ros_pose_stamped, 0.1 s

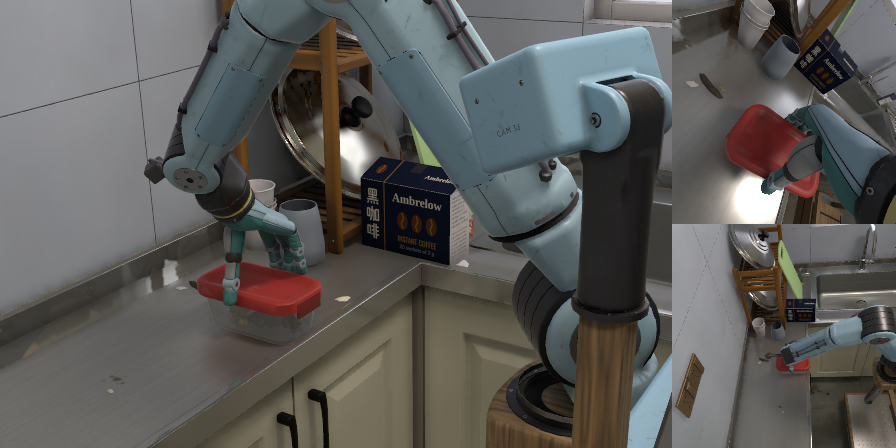R 723 -118 64, -2 4 -100, 0 -100 -4, 93, tips 15 -10 124, 20 98 125, 4 99 125, -13 99 122, -27 92 108. Camera -47 798 582, 54 -77 -34, -83 -56 -3
pose: {position: {x: 0.7230, y: -0.1177, z: 0.0636}, orientation: {x: -1.000, y: 0.001, z: 0.010, w: 0.018}}
gripper: {position: 0.0933}
thumb: {thumb_x: 0.0146, thumb_y: -0.0100, thumb_z: 0.1236}
index: {index_x: 0.0203, index_y: 0.0981, index_z: 0.1249}
middle: {middle_x: 0.0037, middle_y: 0.0986, middle_z: 0.1252}
ring: {ring_x: -0.0126, ring_y: 0.0990, ring_z: 0.1219}
little: {little_x: -0.0274, little_y: 0.0923, little_z: 0.1080}

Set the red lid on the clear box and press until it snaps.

pose: {position: {x: 0.7220, y: -0.1169, z: 0.0488}, orientation: {x: -1.000, y: 0.002, z: 0.012, w: 0.019}}
gripper: {position: 0.0785}
thumb: {thumb_x: 0.0169, thumb_y: 0.0393, thumb_z: 0.1248}
index: {index_x: 0.0204, index_y: 0.0701, index_z: 0.1259}
middle: {middle_x: 0.0043, middle_y: 0.0826, middle_z: 0.1253}
ring: {ring_x: -0.0125, ring_y: 0.0931, ring_z: 0.1228}
little: {little_x: -0.0273, little_y: 0.0923, little_z: 0.1080}
